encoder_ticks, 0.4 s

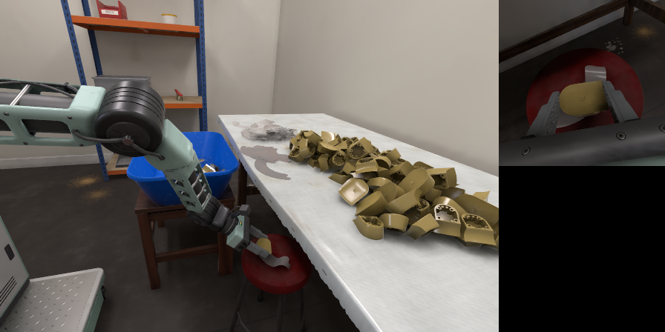R joints 4 87 24 80 -149 53 -34, 903 -62 473, 79 -24 -56, -29 -96 0, 58. Torso joints 487. Camera 686 -573 988, 27 87 -41, 96 -27 4
2099,3041,2326,2953,351,2648,1661,58,487

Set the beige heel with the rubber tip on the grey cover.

2097,3048,2323,2931,355,2635,1655,48,487
